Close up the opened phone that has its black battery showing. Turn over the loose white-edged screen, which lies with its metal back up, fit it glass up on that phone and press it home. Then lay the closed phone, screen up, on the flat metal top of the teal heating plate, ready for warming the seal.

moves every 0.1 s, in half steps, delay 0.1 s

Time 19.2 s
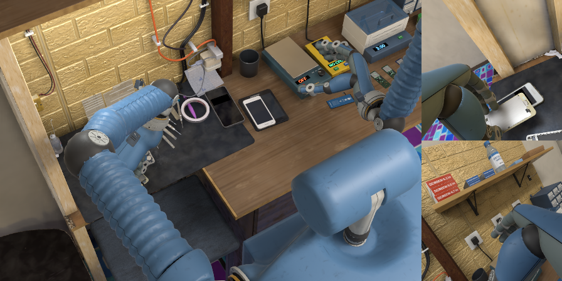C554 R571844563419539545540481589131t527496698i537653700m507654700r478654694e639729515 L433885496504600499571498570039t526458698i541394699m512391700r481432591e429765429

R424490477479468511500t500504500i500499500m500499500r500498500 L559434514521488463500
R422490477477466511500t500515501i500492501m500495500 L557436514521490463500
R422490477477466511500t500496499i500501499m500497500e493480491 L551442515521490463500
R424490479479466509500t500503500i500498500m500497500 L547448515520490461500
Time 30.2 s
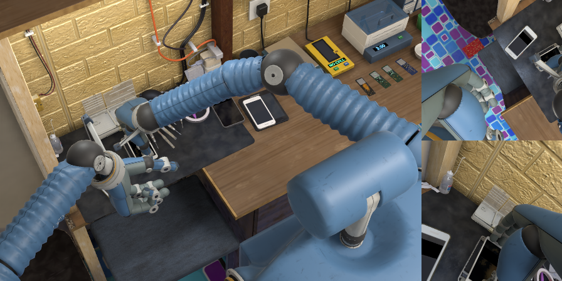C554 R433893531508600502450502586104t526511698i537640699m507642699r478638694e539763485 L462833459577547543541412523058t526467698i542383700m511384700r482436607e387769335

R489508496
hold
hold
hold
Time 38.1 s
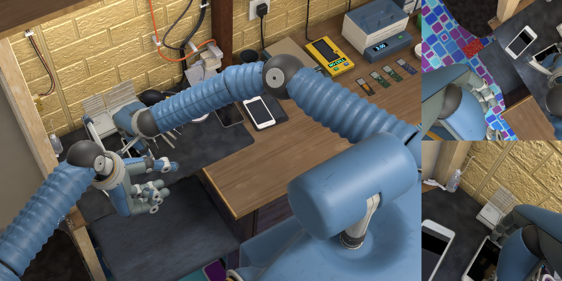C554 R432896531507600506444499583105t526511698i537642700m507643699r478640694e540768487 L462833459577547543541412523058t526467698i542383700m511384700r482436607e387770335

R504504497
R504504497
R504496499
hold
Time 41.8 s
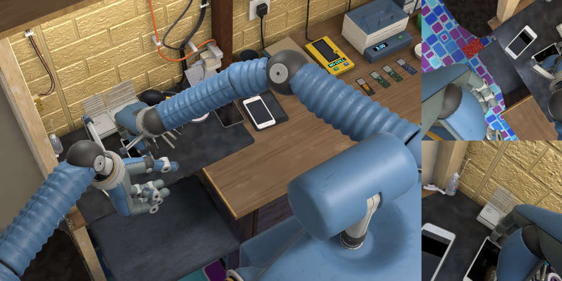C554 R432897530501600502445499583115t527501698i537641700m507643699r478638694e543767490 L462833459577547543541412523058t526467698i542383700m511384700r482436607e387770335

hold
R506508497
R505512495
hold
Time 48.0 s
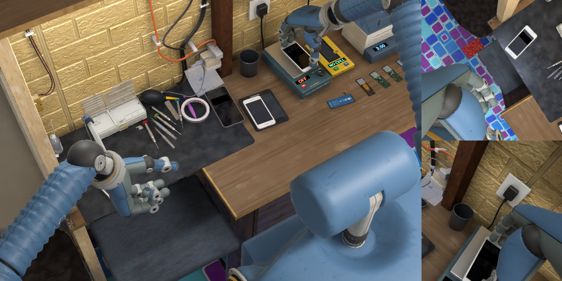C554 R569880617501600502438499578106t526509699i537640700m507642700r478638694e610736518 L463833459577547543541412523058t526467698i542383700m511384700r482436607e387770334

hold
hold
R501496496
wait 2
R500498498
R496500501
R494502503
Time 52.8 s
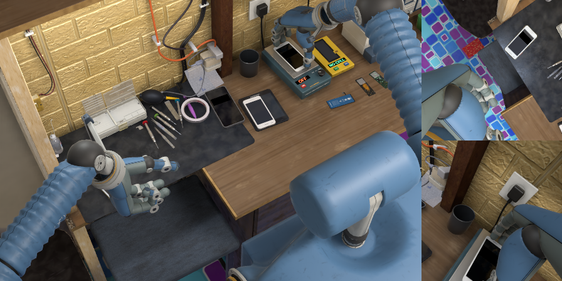C554 R564884620500600501437500577115t527507699i537647700m507647700r478650694e595744517 L463833459577547543541412523058t526467698i542383700m511384700r482436607e387770335

R506480487502500500500t500499500i500499500e475500492
R518464469507500503500t500494499i500502499r500498500e507462491
R527452451511500504500t500492499i500504499m500502500r501500500e530434487
R531448439513500508500r500501500e528428482
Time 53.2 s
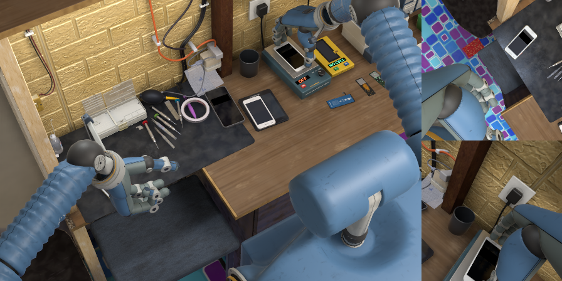C554 R565880618500600504437497577116t526505698i537646700m507647700r478649694e592741515 L463833459577547543541412523058t526467698i542383700m511384700r482436607e387770335

R529452435516500510500r500501500e511440478
R527458435516500512500e499452478
R523454436520498513500e501456478
R518450433522496515500e507458481
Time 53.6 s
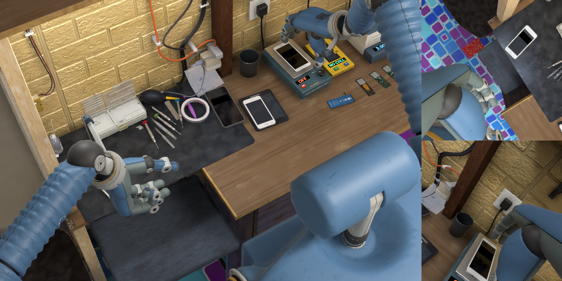C554 R570871608493598517438482577122t526501698i537649699m507649700r478650694e596726510 L463833459577547543541412523058t526467698i542383700m511384700r482436607e387770334

R520444428527496518500e510462482
R521438426531498520500e512470486
R523438426531498520500
R522442430529498518500
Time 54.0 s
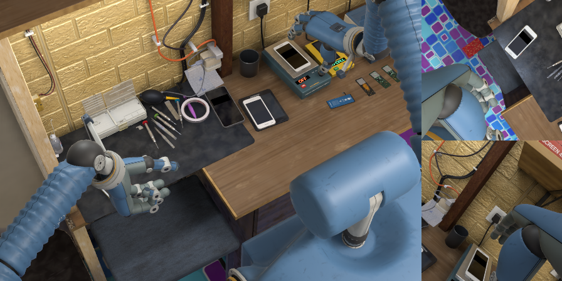C554 R573859597482591538441459570122t526501698i537649699m507649700r478650694e597717506 L463833459577547543541412523058t526467698i542383700m511384700r482436607e387770335

R516452447522498515500
R511468462516498512500
R505482479
R502492490501496504500
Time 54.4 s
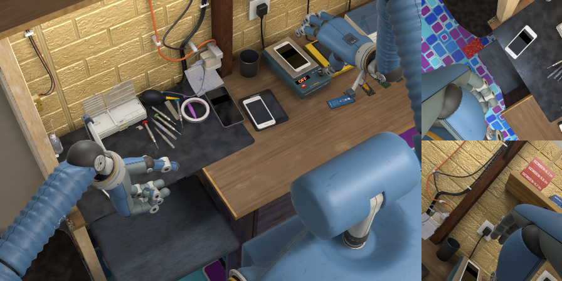C554 R576851588474582552445444562122t526501698i537649699m507649700r478650694e601715505 L463833459577547543541412523058t526467698i542383700m511384700r482436607e387770335

hold
hold
hold
hold
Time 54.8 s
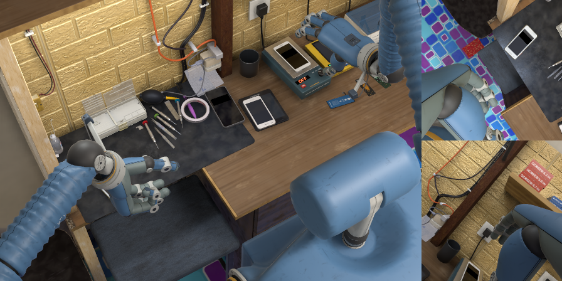C554 R576851588473581551445443561122t526501698i537649699m507649700r478650694e602715506 L463833459577547543541412523058t526467698i542383700m511384700r482436607e387770335

hold
R500496500
hold
hold
R500498498
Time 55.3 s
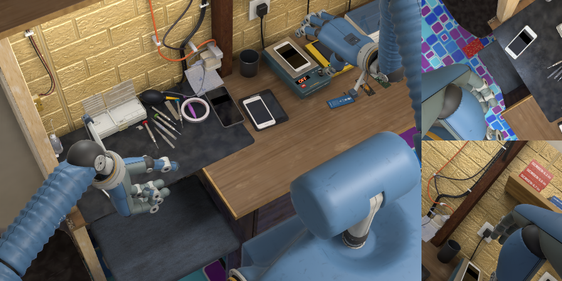C554 R576850588473582551445443561122t526501698i537649699m507649700r478650694e602714505 L463833459577547543541412523058t526467698i542383700m511384700r482436607e387770335

hold
hold
hold
hold
hold
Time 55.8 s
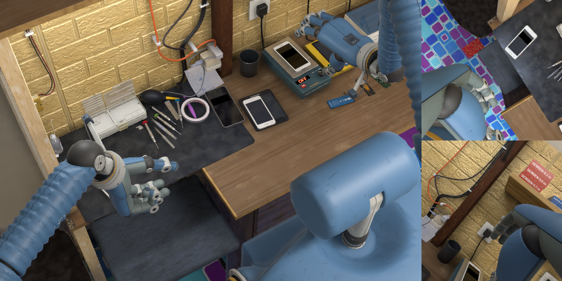C554 R576851588473582551445443561122t526501698i537649699m507649700r478650694e602714505 L463833459577547543541412523058t526467698i542383700m511384700r482436607e387770335

hold
hold
hold
hold
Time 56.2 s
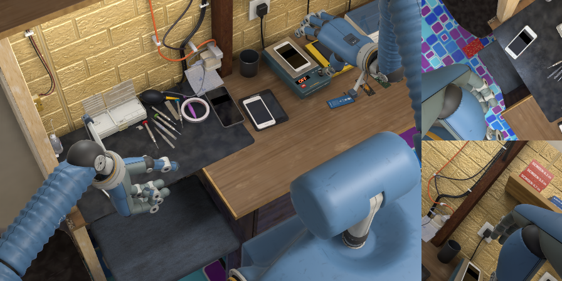C554 R576851588473582551445443561122t526501698i537649699m507649700r478650694e602714505 L463833459577547543541412523058t526467698i542383700m511384700r482436607e387770335

done
